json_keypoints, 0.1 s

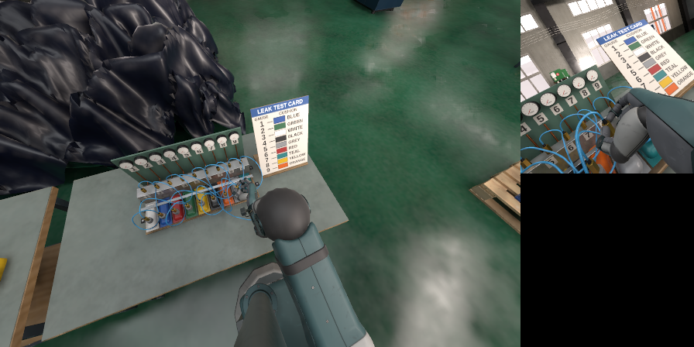R -27 599 930, -64 69 -33, 72 70 7, 2, tips 17 35 106, 18 59 107, 7 45 62. Base. Head 70 60. Camera -38 236 1643, 17 47 -87, 94 -34 0
{"arm": {"points": [49.6, 515.5, 969.6, -35.5, 590.9, 929.6, -19.4, 606.5, 931.2], "thumb": [17.0, 34.6, 106.4], "index": [18.3, 59.0, 106.8], "middle": [6.7, 45.1, 62.2]}, "base": [0.0, 0.0, 0.000], "head": [1.226, 1.046]}

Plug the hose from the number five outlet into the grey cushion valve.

{"arm": {"points": [47.6, 528.9, 939.5, -36.9, 605.2, 900.3, -22.5, 619.2, 901.6], "thumb": [19.5, 48.6, 98.4], "index": [20.9, 47.0, 100.9], "middle": [6.7, 44.9, 61.9]}}
